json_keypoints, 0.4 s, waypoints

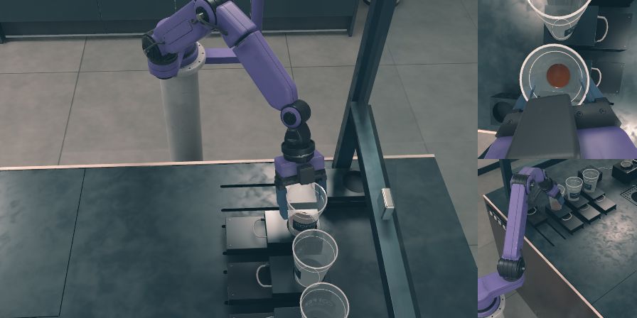R 567 288 1006, 44 10 -89, 23 -97 0, 76. Camera 1213 103 1942, -64 4 -76, 5 100 1
{"arm": {"points": [514.4, 276.2, 1113.3, 556.2, 335.1, 1006.1, 578.5, 241.9, 1006.4]}}

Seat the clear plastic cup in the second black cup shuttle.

{"arm": {"points": [514.5, 276.2, 1106.3, 556.6, 333.6, 999.2, 578.1, 243.3, 999.4]}}
